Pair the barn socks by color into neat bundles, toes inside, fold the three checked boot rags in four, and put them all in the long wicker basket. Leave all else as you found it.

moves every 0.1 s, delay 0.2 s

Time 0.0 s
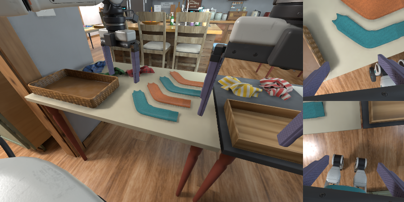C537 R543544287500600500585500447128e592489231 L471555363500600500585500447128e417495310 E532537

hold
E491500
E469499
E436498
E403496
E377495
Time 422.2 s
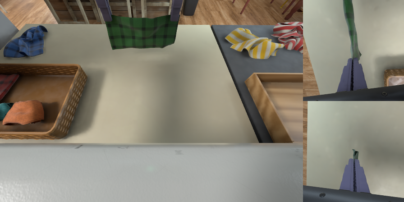C560 R518547354500598517500517402002e573488292 L465547354500598518500518402002e413496291 E500560

hold
R498476490 L502476491
R496451481 L503451482
R498436479 L503436479
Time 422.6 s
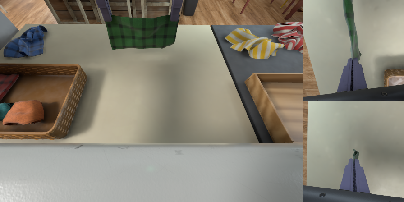C560 R518544353500599517500517401002e573487290 L465544353500598518501518402002e413495290 E500560

R499434484 L501434483e517470488
R500433486 L500434486e523468486
R500433485 L500433485e530464481
R500454489 L500454488e523470481
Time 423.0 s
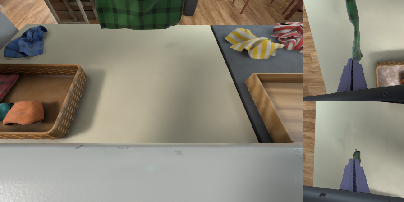C560 R517515345499599517500517401002e566477284 L466515345500598518501518402002e420482285 E500560

R500506499 L500505499e497493493
R500551508 L500551509e475514506
R501568512 L499568512e471523510
R500566509e523517511 L500566509e476524510
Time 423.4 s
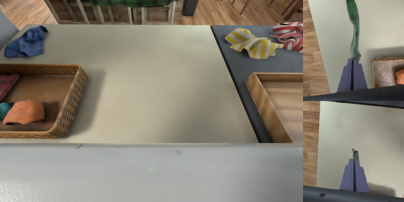C560 R517514344500598518500518402002e566476283 L466514344499598518500518402002e420478281 E500560

R500565508 L500565508e481525511
R500567510 L500567510e485526512
R500542508 L500542508e493516507
R500473500 L500473499e506490496
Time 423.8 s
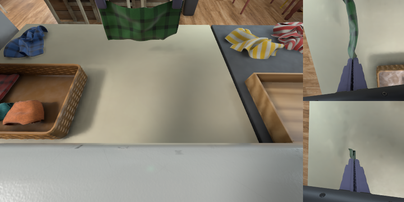C560 R517543348500599517500517401002e575484289 L466543348499598518500518402002e412489286 E500560

R500412491 L500413491e521468487
R500428491 L501428491
R500520506 L500520507
R500594521 L499594521e483535518
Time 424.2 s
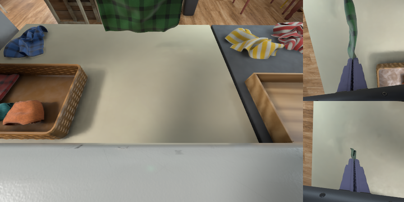C560 R517522347499598518499518402002e569478286 L466522347500598518501518402002e417482284 E500560

R501580521 L498580521e487533516
R503523512 L497523512
R503494505 L498495505
hold
